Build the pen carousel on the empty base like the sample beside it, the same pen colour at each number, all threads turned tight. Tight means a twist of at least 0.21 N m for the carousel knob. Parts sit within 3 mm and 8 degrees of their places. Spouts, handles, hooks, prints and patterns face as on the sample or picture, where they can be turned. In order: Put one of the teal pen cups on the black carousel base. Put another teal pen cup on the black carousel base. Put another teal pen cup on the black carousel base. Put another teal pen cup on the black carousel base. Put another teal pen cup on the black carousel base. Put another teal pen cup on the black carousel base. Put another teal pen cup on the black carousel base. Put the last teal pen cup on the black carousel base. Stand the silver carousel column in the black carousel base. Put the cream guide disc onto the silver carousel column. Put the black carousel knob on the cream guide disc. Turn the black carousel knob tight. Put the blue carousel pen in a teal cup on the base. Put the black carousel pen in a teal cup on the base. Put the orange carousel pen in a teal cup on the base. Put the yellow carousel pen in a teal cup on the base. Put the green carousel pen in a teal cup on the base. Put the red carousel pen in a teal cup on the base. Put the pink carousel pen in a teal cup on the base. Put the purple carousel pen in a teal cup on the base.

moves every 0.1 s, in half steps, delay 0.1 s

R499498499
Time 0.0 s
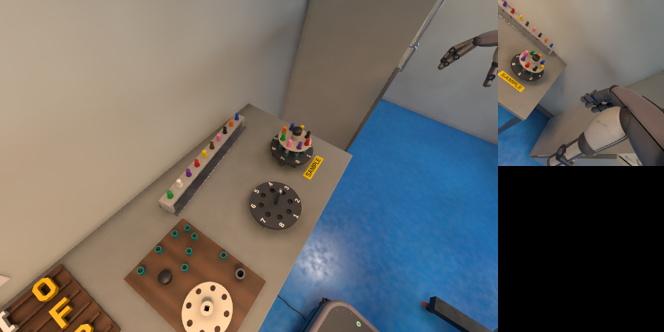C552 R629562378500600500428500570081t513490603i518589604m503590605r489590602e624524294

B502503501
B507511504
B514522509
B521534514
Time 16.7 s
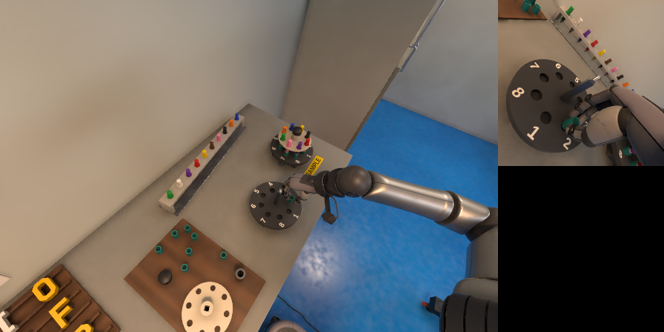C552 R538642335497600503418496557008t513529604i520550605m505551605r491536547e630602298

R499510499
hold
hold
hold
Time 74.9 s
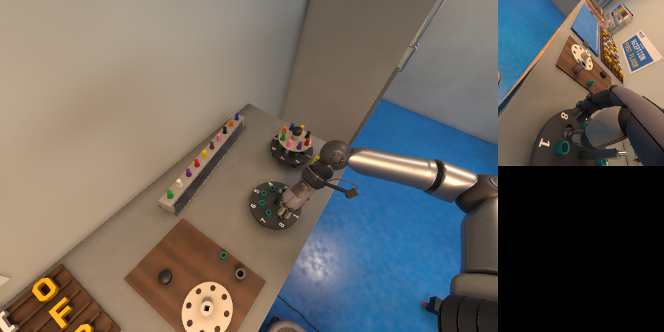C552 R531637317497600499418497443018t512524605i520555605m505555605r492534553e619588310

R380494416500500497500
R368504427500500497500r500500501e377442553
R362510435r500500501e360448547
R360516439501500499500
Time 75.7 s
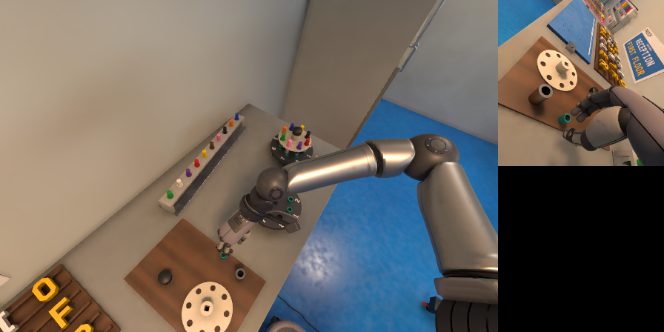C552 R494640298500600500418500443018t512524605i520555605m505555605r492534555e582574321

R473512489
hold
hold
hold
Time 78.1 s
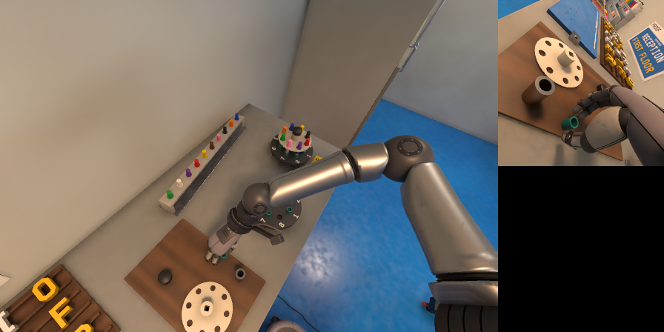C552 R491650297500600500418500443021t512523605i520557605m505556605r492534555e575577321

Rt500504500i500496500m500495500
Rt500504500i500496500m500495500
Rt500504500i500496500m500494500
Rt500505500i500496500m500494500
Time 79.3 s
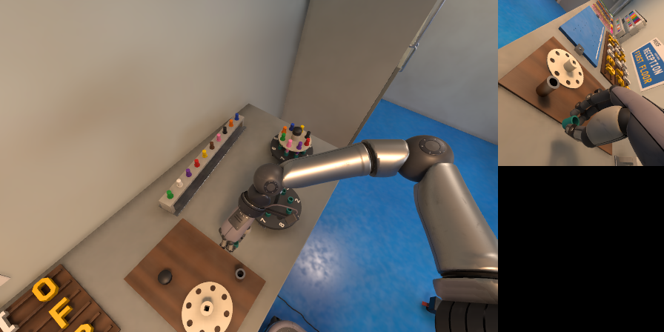C552 R502639305500600500429500430008t513529604i520552605m505549605r492534552e588576321

R623468582500456500500e585524486
R622482580500456500500r500500498e574528485
R616496577499458499500e560522485
R592514559499464499500
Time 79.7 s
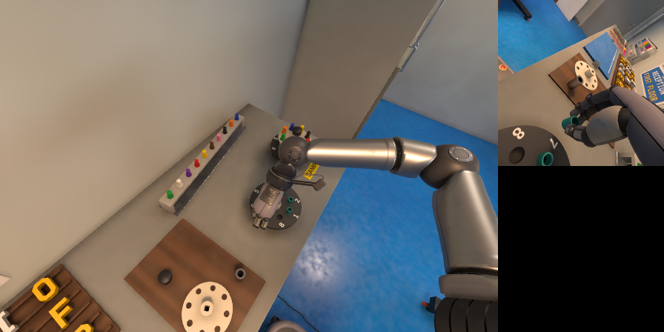C552 R520635317499600500447500415008t513529604i520551605m505549606r492534550e600580318

R564528542499472499500r500501498
R535526522
Rt499506498i500497499m500496498
R506508503r500501500
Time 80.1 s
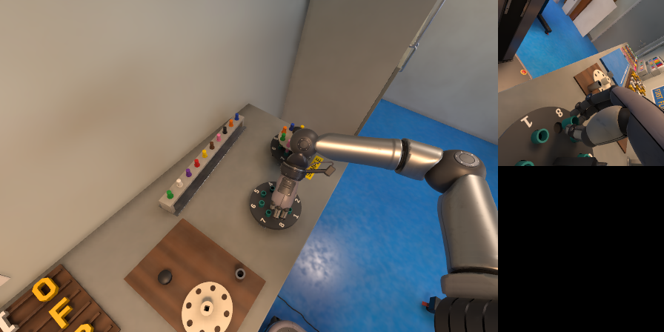C552 R528639323499600499457499410008t513529604i520551605m505549606r492535548e603582318

hold
hold
hold
R499504499
R497510497
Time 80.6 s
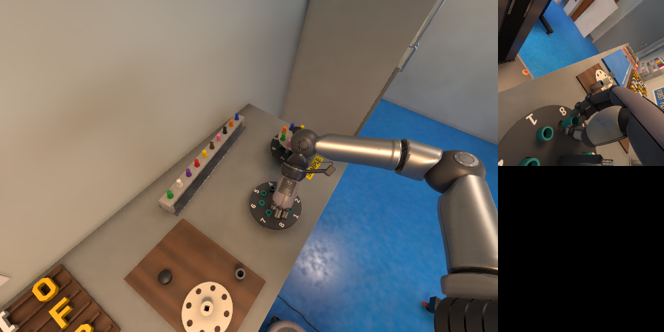C552 R529640323500600500458500409008t512529604i520551605m505549605r492535548e603582318

R497512497
R497512497
R499510499
R499510499
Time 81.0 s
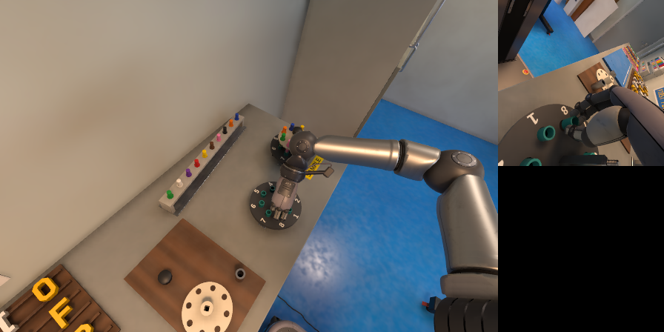C552 R528641323500600500458500409008t512529604i520551605m505549605r492535548e602582318

R499512499
R499514499
hold
hold
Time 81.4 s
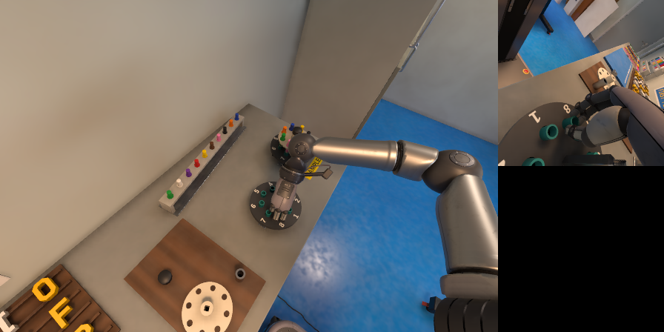C552 R528644323500600500458500409008t512529604i520551605m505549605r492535548e601582318

hold
hold
R500500497t500505499i499498500m500498499r500500501
Rt500502500i500499500m500499500r500500501
R500502497t500499500i500501500m500501500r500500499
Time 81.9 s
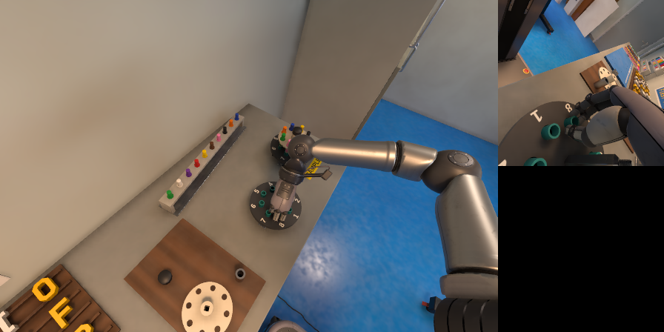C552 R528644323500600500458500409010t512528605i520551605m505549606r492535549e601582318

R499498499t500498500i500502500m500502500r500500499
R499484499501502499500t500497500i500504500m500503500
R496468496501506499500t500497500m500503500
R486452480500514500500m500504500r500499502
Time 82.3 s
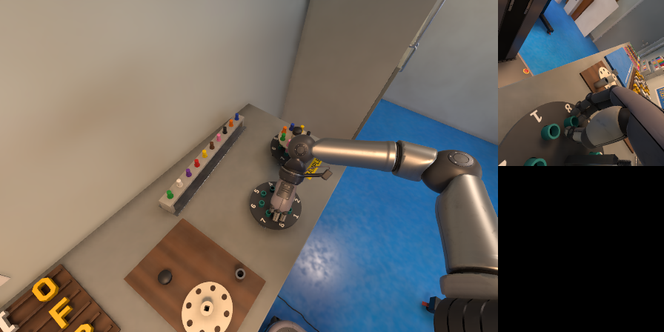C552 R528642323500600500457500410015t512525605i520554605m505552606r492535548e602582318

R473448460500524500500i500499500r500499504
R455454435500536500500i500499500r500499505
R443464416500544500500r500499505
R434478403500548500500i500501500
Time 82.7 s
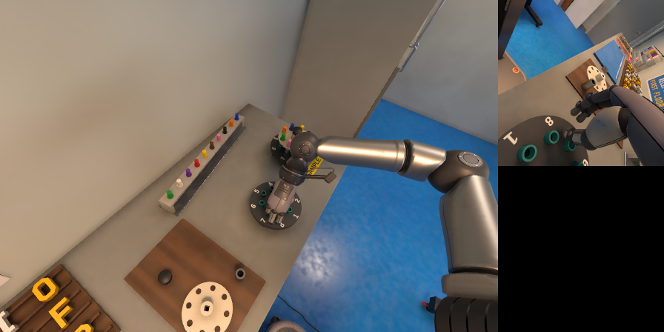C552 R523636315501600500443501418018t512524605i520554605m505555606r492534553e604581317

R430488399499548501500r500500502
R427496396499550501500
R427500396499550501500
R430504396499550501500e447480511
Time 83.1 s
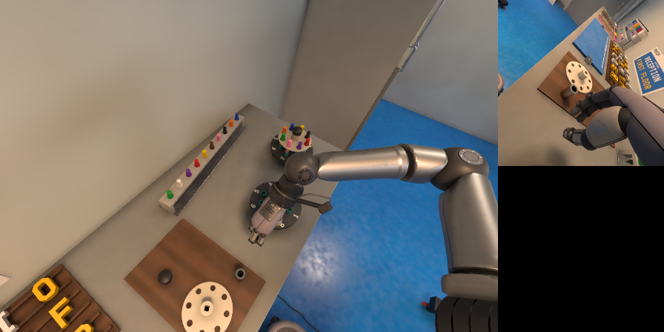C552 R512634300501600501424501435018t512524605i520555605m505555606r492534555e600579318

R434508400499546501500e440478512
R445512418500540503500
R457514436499530501500
R474512461499520501500
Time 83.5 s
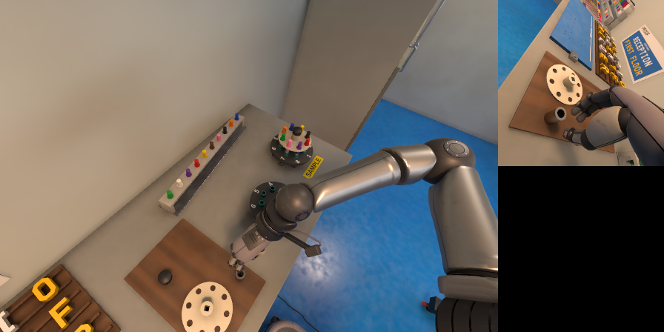C552 R503636287500600501411501453018t512524605i520555605m505555606r492534555e591575320

R488508478
hold
hold
hold
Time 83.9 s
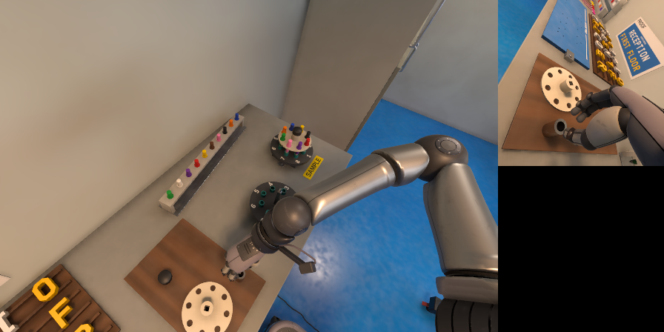C552 R501637285500600500409500458018t512524605i520555605m505555606r492534555e589575320

hold
R499514499t500496500i500503500m500503500
R499528499t500490500i500509500m500510500
R499542499
R499546499
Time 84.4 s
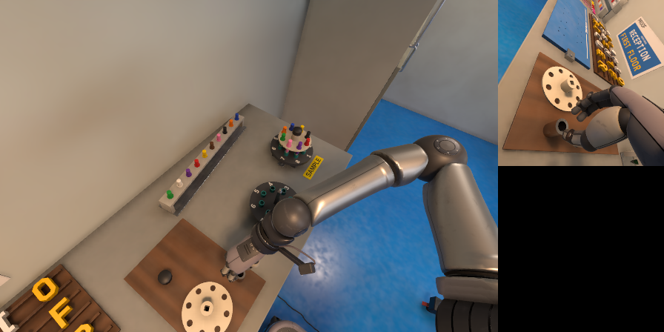C552 R501640285500600500409500458030t512518605i520561605m505561606r492534555e588575320

R500542497
R500534497
R500520497
hold
